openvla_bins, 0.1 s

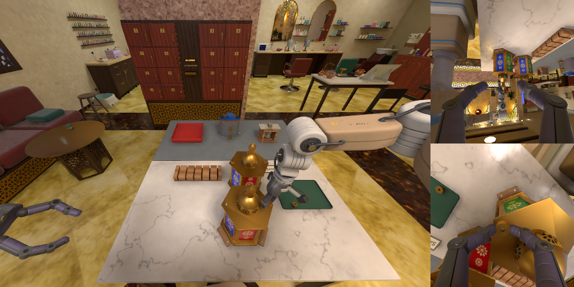R 203 219 539, -5 78 63, -81 34 -48, 17, tips 0 -17 145, 0 17 146. L -367 205 356, 79 31 53, -26 -61 75, 49, tips 0 33 146, 0 -32 147. Base. Camera 703, 0 -78 -63

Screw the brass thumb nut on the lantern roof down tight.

128 128 128 128 124 125 6 128 119 132 128 142 135 128 128 128 128 128 128 100 128 128 128 128 128 128 128 128 128
